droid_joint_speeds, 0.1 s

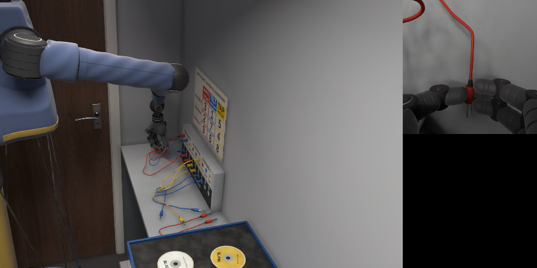R joints 78 4 -113 80 -63 -12 63, 726 142 47, 6 1 -100, -24 97 -1, 7, tips 0 -15 158, 15 14 159, -15 14 159. Torso joints 946. Base. Camera -64 -1661 1144, 45 77 -45, 88 -48 6

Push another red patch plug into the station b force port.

[0.23, 0.11, 0.18, 0.30, -0.25, 0.08, 0.16, 1.00, 0.000, 0.011, 0.001, 0.000, 0.000, 0.000, 0.000, 0.000, 0.000, 0.002, 0.000, 0.000, 0.00]
